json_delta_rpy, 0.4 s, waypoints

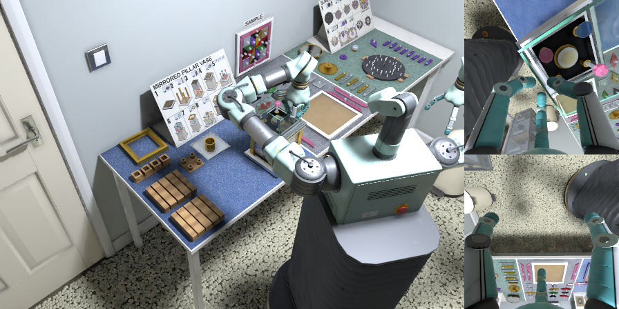R 303 -452 254, 0 0 -100, 0 100 0, 142, tips 0 -82 147, 71 41 147, -71 41 147. L 435 121 253, 4 2 -100, 83 55 5, 22, tips 0 19 146, 17 -10 147, -16 -10 146. Base. Camera -705 610 1329, 67 -15 -73, -21 -98 1

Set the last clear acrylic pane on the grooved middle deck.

{"right": {"position": {"x": 0.2, "y": 0.0, "z": -0.1}, "thumb": {"thumb_x": 0.0, "thumb_y": 0.1, "thumb_z": 0.0}, "middle": {"middle_x": 0.1, "middle_y": 0.0, "middle_z": 0.0}}, "left": {"position": {"x": 0.2, "y": 0.1, "z": -0.2}, "grip": 0.08, "thumb": {"thumb_x": 0.0, "thumb_y": -5.0, "thumb_z": 0.0}, "index": {"index_x": -5.0, "index_y": 3.0, "index_z": 0.0}, "middle": {"middle_x": 4.0, "middle_y": 2.0, "middle_z": 0.0}}, "base": {"forward": 0.0, "left": -0.1, "turn_left": 0.0}}
